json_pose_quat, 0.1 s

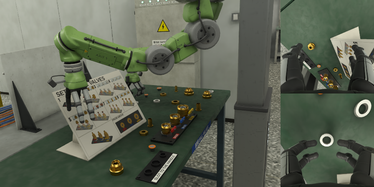R 589 -233 51, 0 0 -100, -98 18 0, 47, tips 19 -31 131, 18 32 130, -18 31 130, -18 -31 130. L 414 433 215, 0 0 -100, 86 -51 0, 126, tips 18 74 147, 18 -74 147, -18 -74 147, -18 74 147. Base. Camera -214 1085 532, 48 -83 -29, -88 -48 -8
{"right": {"position": [0.589, -0.233, 0.051], "rotation": [0.002, 0.640, -0.768, 0.000], "gripper": 0.047, "thumb": [0.019, -0.031, 0.131], "index": [0.018, 0.032, 0.130], "middle": [-0.018, 0.031, 0.130], "ring": [-0.018, -0.031, 0.130]}, "left": {"position": [0.414, 0.433, 0.215], "rotation": [0.001, 0.868, 0.496, 0.000], "gripper": 0.126, "thumb": [0.018, 0.074, 0.147], "index": [0.018, -0.074, 0.147], "middle": [-0.018, -0.074, 0.147], "ring": [-0.018, 0.074, 0.147]}, "base": [0.000, 0.000, 0.000]}

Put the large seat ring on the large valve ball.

{"right": {"position": [0.589, -0.233, 0.048], "index": [0.018, 0.032, 0.131], "middle": [-0.018, 0.032, 0.130]}}
